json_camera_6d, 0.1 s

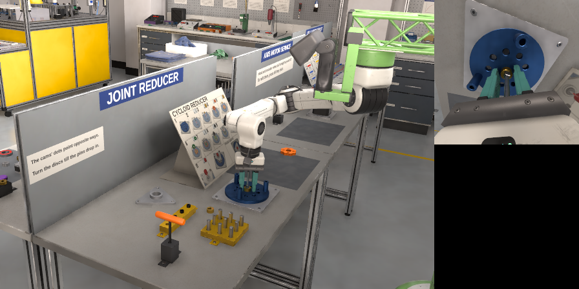R 105 147 1528, -4 93 37, -100 -3 -3, 32. Base. Camera 1570, 4 -93 -36
{"arm": {"position": [0.105, 0.147, 1.528], "rotation": [0.011, 0.366, -0.931, -0.999, -0.034, -0.026], "gripper": 0.032}, "base": [0.000, 0.000, 0.000]}

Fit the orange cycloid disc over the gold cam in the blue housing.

{"arm": {"position": [0.106, 0.138, 1.524], "rotation": [0.011, 0.366, -0.930, -0.999, -0.034, -0.025], "gripper": 0.032}, "base": [0.000, 0.000, 0.000]}
